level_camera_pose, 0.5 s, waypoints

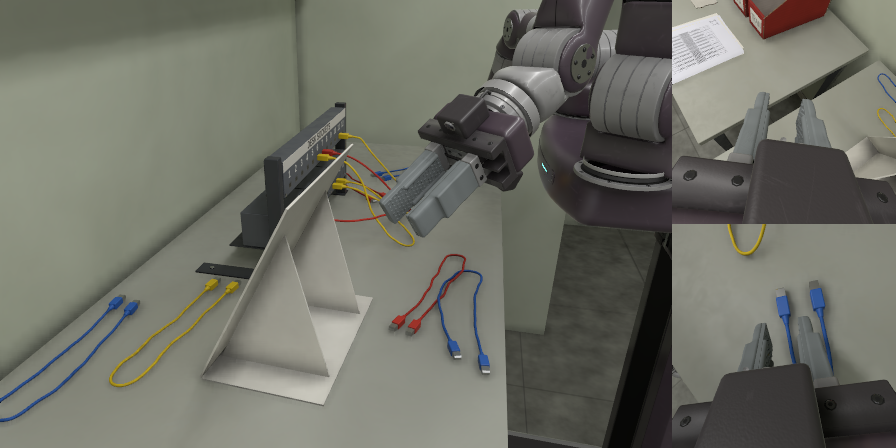R 327 497 1456, -52 71 -46, -66 0 75, 28. L 66 198 462, -70 53 -48, -56 1 83, 29. Base. Camera 563, 0 41 91, 100 1 0
R582624614448571454434500575028 L516549365430553452444501583029 B500500500

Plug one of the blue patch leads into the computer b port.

R575635608450571451431501572028
